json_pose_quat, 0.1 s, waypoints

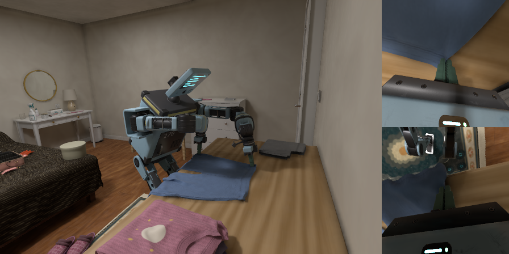R 246 101 814, -10 -2 -99, -29 96 1, 2. L 629 134 810, 17 6 -98, -30 95 1, 3. Base. Camera 1165 -955 1333, -66 71 -24, 74 68 -4
{"right": {"position": [0.246, 0.101, 0.814], "rotation": [0.053, 0.146, -0.988, 0.003], "gripper": 0.002}, "left": {"position": [0.629, 0.134, 0.810], "rotation": [0.090, -0.151, 0.984, 0.018], "gripper": 0.003}, "base": [0.000, 0.000, 0.000]}

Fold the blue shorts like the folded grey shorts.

{"right": {"position": [0.252, 0.087, 0.874], "rotation": [0.053, 0.145, -0.988, 0.003], "gripper": 0.000}, "left": {"position": [0.632, 0.126, 0.848], "rotation": [0.087, -0.150, 0.985, 0.018], "gripper": 0.000}}
